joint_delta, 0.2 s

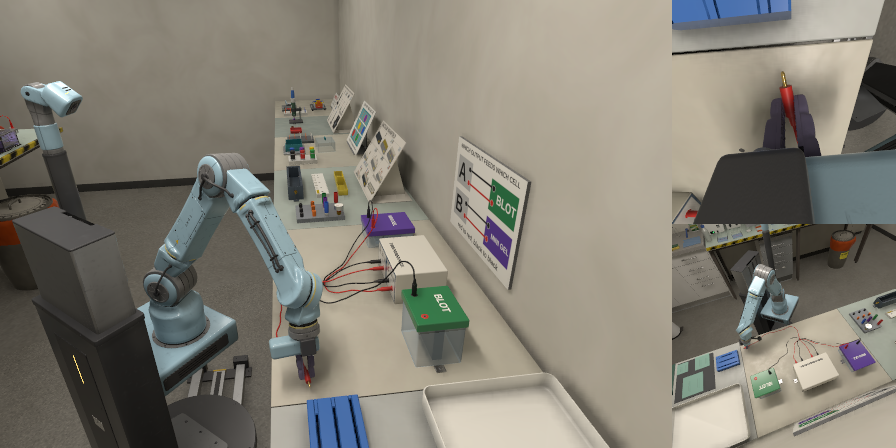R joints 71 29 -25 108 -6 39 26, 29 -514 34, -18 -21 -96, -76 65 0, 11. Torso joints 363. Base. Camera -526 -983 749, 74 51 -44, 56 -83 -2

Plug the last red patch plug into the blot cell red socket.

R539512531401519685459489 B500500500
